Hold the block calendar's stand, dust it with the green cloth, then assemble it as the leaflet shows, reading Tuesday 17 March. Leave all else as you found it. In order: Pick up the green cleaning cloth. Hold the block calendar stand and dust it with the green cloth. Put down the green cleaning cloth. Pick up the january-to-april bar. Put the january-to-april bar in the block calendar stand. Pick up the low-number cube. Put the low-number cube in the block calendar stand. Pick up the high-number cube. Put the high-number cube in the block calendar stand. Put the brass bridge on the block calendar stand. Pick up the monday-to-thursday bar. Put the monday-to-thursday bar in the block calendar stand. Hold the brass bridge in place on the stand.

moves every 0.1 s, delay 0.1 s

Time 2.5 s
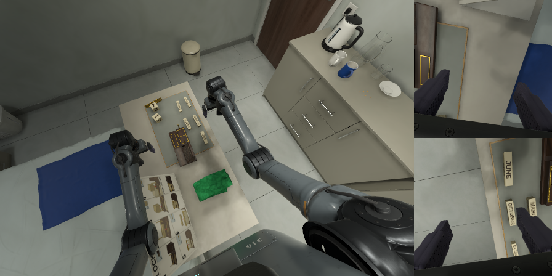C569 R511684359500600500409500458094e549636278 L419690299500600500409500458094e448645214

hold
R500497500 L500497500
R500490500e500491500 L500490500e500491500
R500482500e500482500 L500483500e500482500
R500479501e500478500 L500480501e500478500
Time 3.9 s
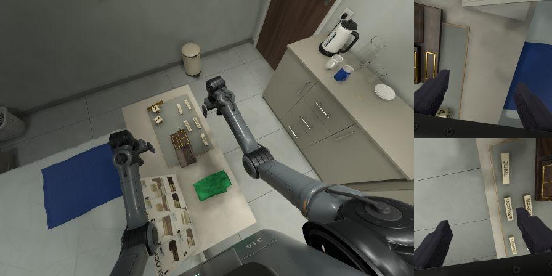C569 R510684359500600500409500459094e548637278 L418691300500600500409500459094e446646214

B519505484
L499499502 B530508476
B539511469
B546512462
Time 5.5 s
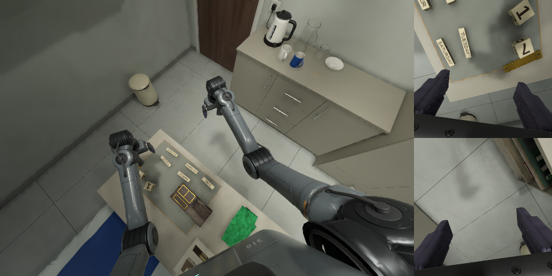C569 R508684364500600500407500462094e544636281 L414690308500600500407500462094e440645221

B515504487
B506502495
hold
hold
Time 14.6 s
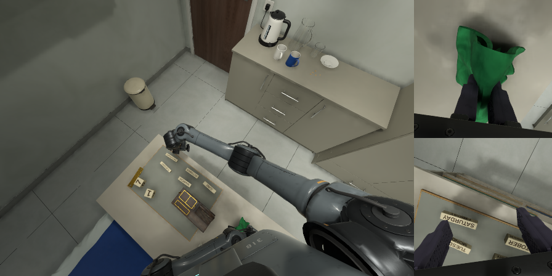C569 R462714315498599510600502494094e536628279 L556727201515598491556499583019e465650186

R500500497500499500500 L477470502499487499500
R500501488499495500484 L462478503499480497500
R501501474498489499500 L452486504500474496500
R502501459498483498500 L447490504500471496500
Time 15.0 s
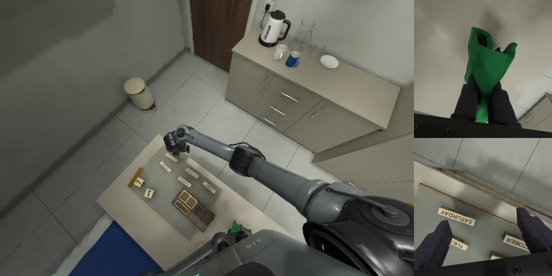C569 R463715311498600509600502500094e537629278 L544715202520598494536499593019e454650176

R503501449497478498500 L445490504500470496500
R504500443496475498500 L445490504500470496500
R505499442496475497500e505514479 L445490506500470496500e447472474
R504499441496475497500 L444490506500470496500e453468471
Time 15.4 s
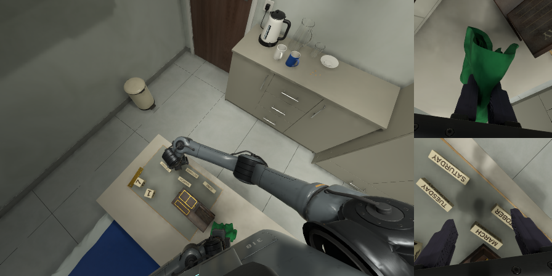C569 R464714289499600505594500533078e541634272 L521710204527596504492498600019e428642166

R504499439496474497500 L445490504500470495500e457465473
R504502442496475498500 L445491506500470496500e461462476
R504507445496477498500 L446491506500470496500e465461478
R504511455497481498500 L455493506500470496500
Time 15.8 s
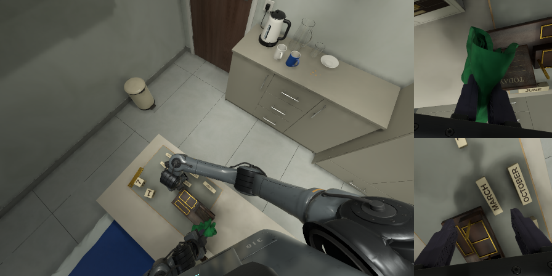C569 R466715263501600499575500566078e542639263 L496706206529595516449501586019e409627154

R502512469498486498500 L468498507500470496500
R502509484498493499500 L486503509500470495500
L499508509500470495500
L506510508500469496500
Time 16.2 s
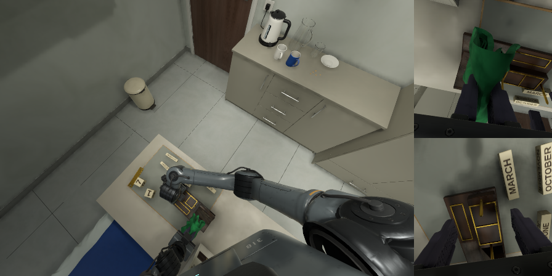C569 R467719251504600497563500578078e540640259 L485706210525593528417506555019e403617147

R500500500500500500500 L507510508499469496500
L507510507499470496500
L506510507500471496500
L505509505500475497500
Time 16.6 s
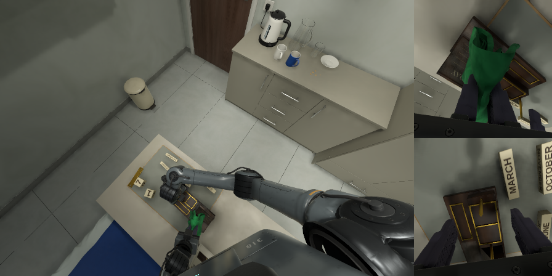C569 R467719251504600497563500578078e540640259 L488711213515591538401513508019e417625141

L504506504500482498500
R500500500 L502503503500489499500
hold
hold
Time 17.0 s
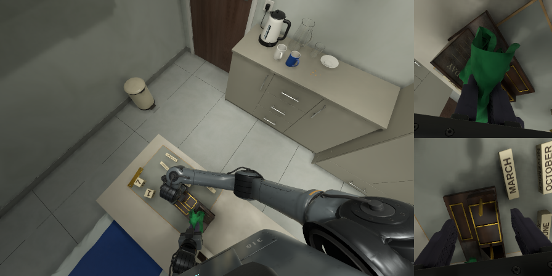C569 R467719251504600497563500578078e540640259 L489712215510591540402515490019e423628139

L500500500500499500500
hold
hold
hold
R499506501
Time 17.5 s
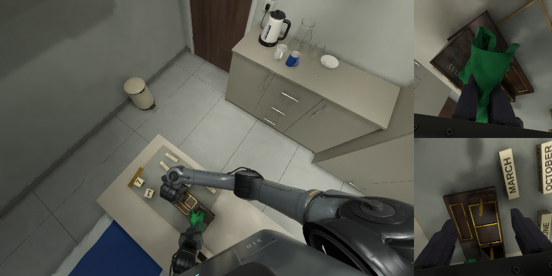C569 R467719251504600497563500578078e541640259 L489712215510591540402515490019e423628139

R498514501
R499523501
R499529500500499500500
R500529501
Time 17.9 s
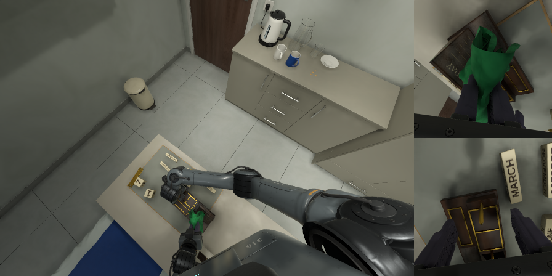C569 R466725251504600497563500578078e540639260 L489712215510591540402515490019e423628139

R500525500500500500470
R501516500
R500508500500500501500
hold
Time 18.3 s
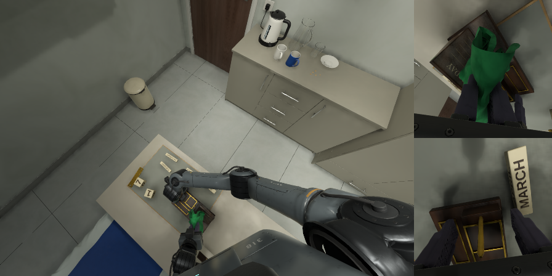C569 R467736252505600497562500578071e536638260 L489712215510591540402515490019e423628139

hold
hold
hold
hold
R500501500500500500490 L501505511
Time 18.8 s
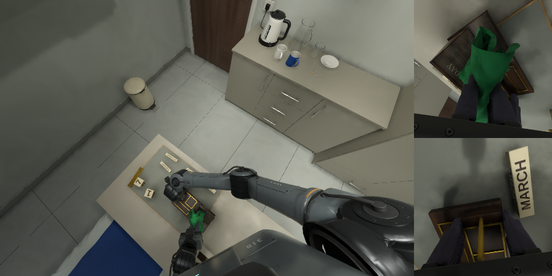C569 R466736252504600497562500578055e537638260 L489712215510591540402515490019e423628139

L502511522
L503513528
L505513525500499499500
L510511514e510511513
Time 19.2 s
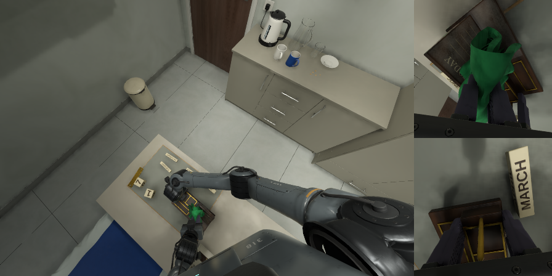C569 R466736252504600497562500578055e537638260 L490717224510591540402515490019e426632143

L515507502
L521503490
L526501482
L529501479
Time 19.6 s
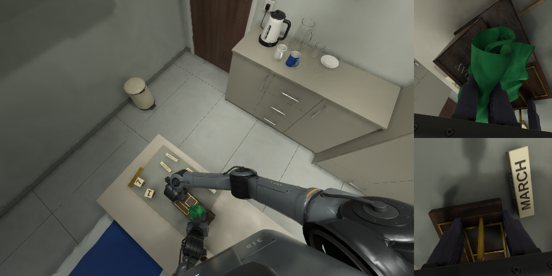C569 R467736252504600497562500578055e537638260 L497720223509591540402515489019e431636146

L527502480
L516510483
L503516488500500499500
L488514501
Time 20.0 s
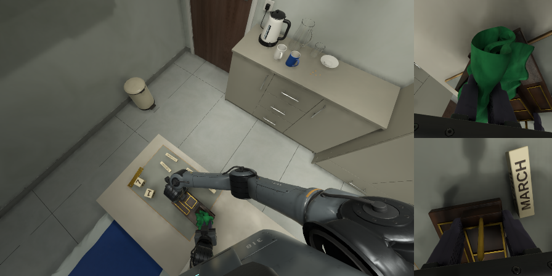C569 R466736252504600497562500578055e536638260 L505723215509591540402515489019e438637143

L478507513
L473503521
L472502523
L475504519e482497509
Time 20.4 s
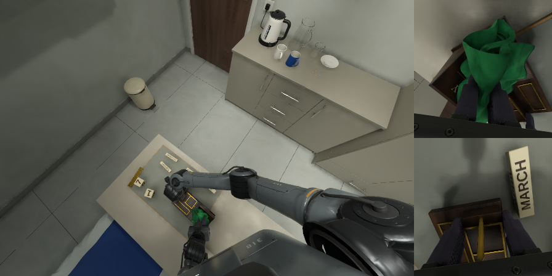C569 R466736252504600497562500578055e536638260 L495725220510591539402515489019e433636144

L479508512
L490512499
L503513488
L516509481
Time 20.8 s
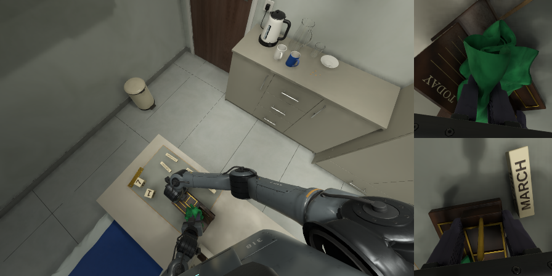C569 R466737252504600497562500578055e537638260 L490730221510591540402516489019e428635146

L525504479
L528502477499500500500
L525504478497499500500
L512511481490498501500
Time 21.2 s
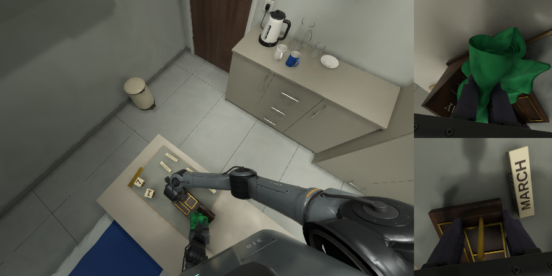C569 R466737252504600497562500578055e536638260 L499731213509592539402515489019e434636144

L497517487484498503500
L483515500487499502500
L474510511493499502500
L468508518
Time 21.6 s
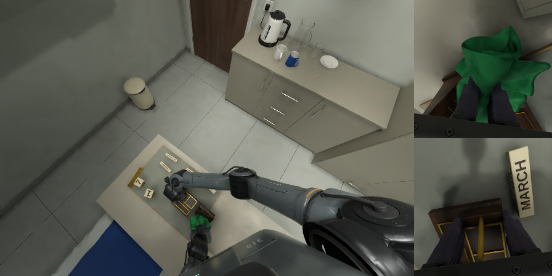C569 R466737252504600497562500578055e536638260 L497735211507597523402511485019e437638144

L468506522
L468504523e487499508
L470504521
L476504511
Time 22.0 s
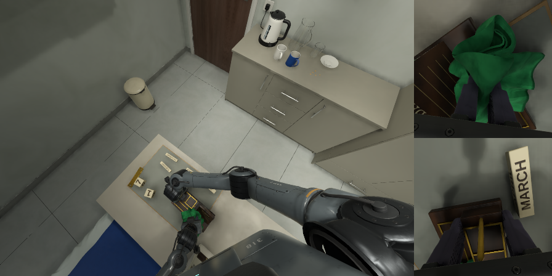C569 R466737252504600497562500578055e536638260 L485735219506597522402510484019e433637146

L486504499
L501504487
L515504479
L525504474499500501500
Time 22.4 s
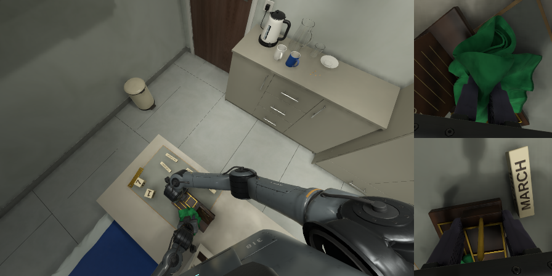C569 R466737252504600497562500578055e536638260 L483735218506597523402510484019e430636146

L529504475
L529504476
L526503479
L512503492
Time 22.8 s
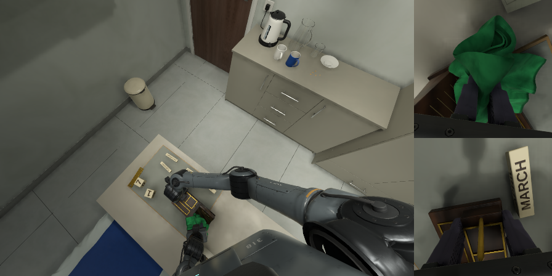C569 R467737252504600497562500578055e536638260 L494736209506597523402509484019e435637144

L497504507
L483504518
L473503524
L468503525
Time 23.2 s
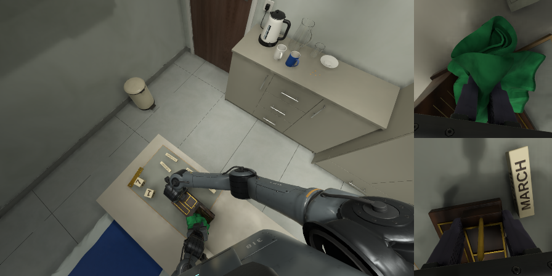C569 R466737252504600497562500578055e536638260 L493735212506597522402510484019e436637144

L469504523e487500507
L472504520
L477503516
L485503510
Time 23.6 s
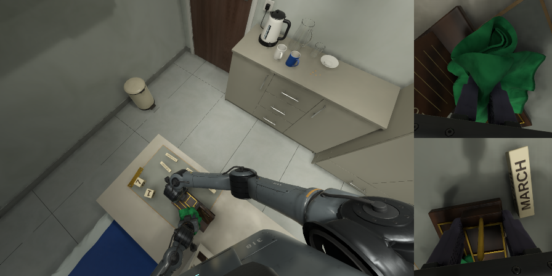C569 R466736252504600497562500578055e536638260 L482735221507597522402510484019e431636146

hold
hold
hold
R500500500500500500523 L494496501
L494486499
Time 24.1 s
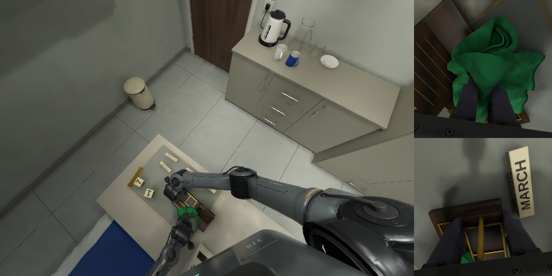C569 R466736252504600497562500578055e536638260 L480735222507597521402510485019e430636147

L494473495501500501500
L496463490501503500500
L498465488502510500500
L501471490503517500500
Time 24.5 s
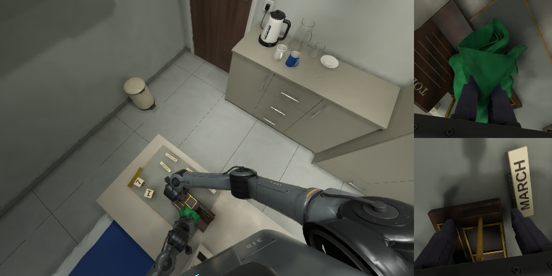C569 R467736252504600497562500578078e537638260 L478724220507597523401510486019e425631143

R500496501 L504477489505524500500
R500489500 L506481489506529500500
R499477500 L506482489506531499500
R499467502 L506482489506530499500
